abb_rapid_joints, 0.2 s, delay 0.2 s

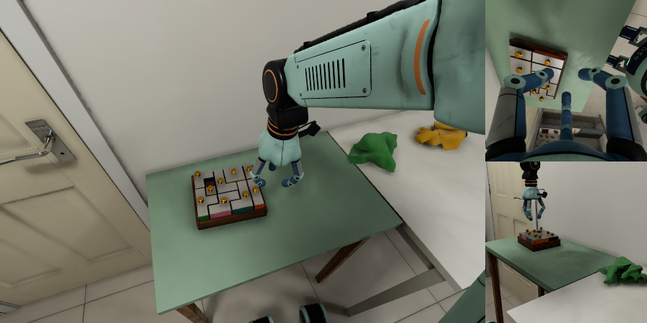R joints -7 -2 115 -1 56 -159, 361 45 191, 0 1 -100, -97 24 0, 45, tips 0 -31 147, 26 15 146, -26 16 146. Torso joints 192. Base. Camera 52 192 638, 63 -15 -76, -22 -97 0
MoveAbsJ [-6.9,-2.2,115.3,-0.9,56.2,-158.8], vmax, fine, tool0;
g_MoveTo 45.1;
Set_thumb [0.0,-30.7,147.0];
Set_index [26.2,15.3,146.1];
Set_middle [-26.4,15.7,146.4];
Set_torso [192.4];
Set_base [0.0,0.0,0.0];

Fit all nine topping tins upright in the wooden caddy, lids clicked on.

MoveAbsJ [-6.9,-2.0,115.4,-1.3,56.1,-158.5], vmax, fine, tool0;
Set_thumb [0.0,-30.8,147.0];
Set_index [26.2,15.2,146.0];
Set_middle [-26.2,15.7,146.4];
Set_base [0.0,-0.1,0.0];
